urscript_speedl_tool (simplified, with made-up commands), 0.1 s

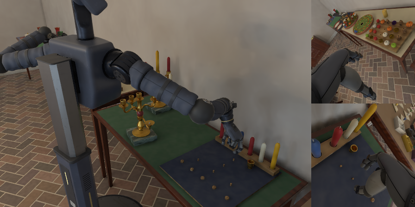R 350 766 1021, -22 97 10, 72 23 -66, 53, tips 15 13 124, 23 81 125, 6 81 125, -10 40 66, -21 39 59. L -642 465 1567, 0 100 0, 19 0 -98, 96, tips 15 12 123, 21 -106 124, 4 -106 125, -13 -107 122, -28 -104 102. Camera 889, -1 45 89, 100 3 0

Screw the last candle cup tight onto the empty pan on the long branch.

right: speedl(in_tool([0.103, 0.225, 0.017, -0.11, 0.10, -0.02]), a=5)
right: rq_move(115)
right: set_thumb([0.000, 0.000, 0.000])
right: set_index([0.000, 0.000, 0.000])
right: set_middle([0.000, 0.000, 0.000])
right: set_ring([0.000, 0.000, 0.000])
right: set_little([0.000, 0.000, 0.000])
left: speedl(in_tool([0.000, 0.000, 0.000, 0.00, 0.00, 0.00]), a=5)
left: rq_move(0)
left: set_thumb([0.000, 0.000, 0.000])
left: set_index([0.000, 0.000, 0.000])
left: set_middle([0.000, 0.000, 0.000])
left: set_ring([0.000, 0.000, 0.000])
left: set_little([0.000, 0.000, 0.000])
